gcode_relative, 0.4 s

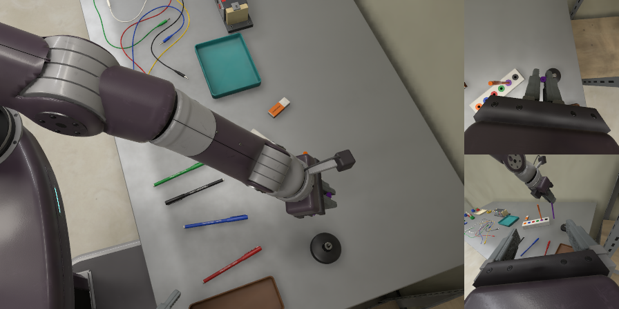R 313 -149 1065, 78 60 -18, 60 -80 -5, 94. L 585 -7 1008, 56 -13 -82, -25 -97 -1, 13. Camera 364 -160 1721, 10 37 -92, 96 -26 0

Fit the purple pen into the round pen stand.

T1 G91 G1 X0.1 Y0.0 Z0.0
T2 G91 G1 X17.3 Y-54.0 Z-10.0 A-0.2 B0.1 C-0.9 S0.0
